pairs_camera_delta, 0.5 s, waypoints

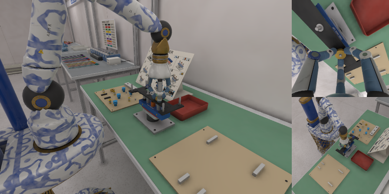R 55 1 626, 1 90 44, 85 23 -48, 23, tips 0 -19 146, 18 8 146, -16 11 146. Base. Camera 1269, -1 -90 -44

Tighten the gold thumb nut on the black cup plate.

position x=+0 y=-1 z=+1 rotation rx=+0.2 ry=+11.2 rz=+5.1 grip=-15 thumb thumb_x=+0 thumb_y=+16 thumb_z=-8 index index_x=-20 index_y=-8 index_z=-11 middle middle_x=+15 middle_y=-15 middle_z=-10 | base forward=+0 left=+0 turn_left=+0.0
